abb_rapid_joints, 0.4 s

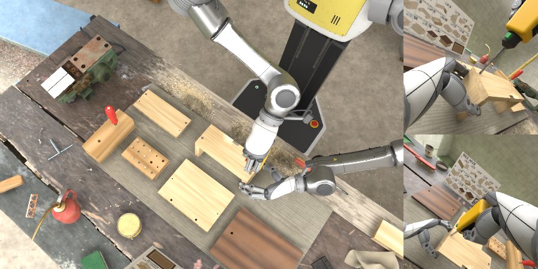R joints 101 26 -101 108 52 -69 111, 614 113 1074, 3 2 -100, 99 11 3, 35, tips 14 24 133, 27 75 135, 9 76 135, -12 46 60. L joints 24 48 -60 94 17 8 107, 598 116 891, -3 -94 -33, -100 3 0, 85, tips 10 -1 134, 26 -104 137, 7 -100 136, -10 -101 132. Torso joints 811. Base. Camera 999 182 2055, -33 -23 -92, -61 79 2
T_ROB_R: MoveAbsJ [100.8,26.1,-100.9,108.4,52.5,-68.6,111.5], vmax, fine, tool0;
T_ROB_R: g_MoveTo 35.1;
T_ROB_R: Set_thumb [14.3,24.2,133.4];
T_ROB_R: Set_index [26.9,74.6,135.3];
T_ROB_R: Set_middle [8.7,76.3,134.7];
T_ROB_R: Set_ring [-11.6,46.4,60.4];
T_ROB_L: MoveAbsJ [23.5,48.5,-60.2,94.2,17.4,7.9,106.8], vmax, fine, tool0;
T_ROB_L: g_MoveTo 85.2;
T_ROB_L: Set_thumb [10.4,-0.6,134.0];
T_ROB_L: Set_index [25.5,-103.6,137.2];
T_ROB_L: Set_middle [7.2,-100.4,136.1];
T_ROB_L: Set_ring [-10.2,-100.8,131.7];
Set_torso [810.6];
Set_base [0.0,0.0,0.0];

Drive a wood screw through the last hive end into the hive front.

T_ROB_R: MoveAbsJ [100.9,26.0,-100.7,108.6,53.3,-69.6,112.0], vmax, fine, tool0;
T_ROB_R: g_MoveTo 20.4;
T_ROB_R: Set_thumb [19.3,68.3,115.5];
T_ROB_R: Set_index [22.6,50.7,127.6];
T_ROB_R: Set_middle [6.1,53.8,126.0];
T_ROB_R: Set_ring [-11.1,46.2,60.5];
T_ROB_L: MoveAbsJ [22.9,48.2,-59.3,94.7,17.1,7.2,106.6], vmax, fine, tool0;
T_ROB_L: g_MoveTo 70.4;
T_ROB_L: Set_thumb [0.3,-48.3,127.0];
T_ROB_L: Set_index [25.1,-88.2,139.3];
T_ROB_L: Set_middle [6.5,-81.9,134.7];
T_ROB_L: Set_ring [-10.0,-92.2,131.9];
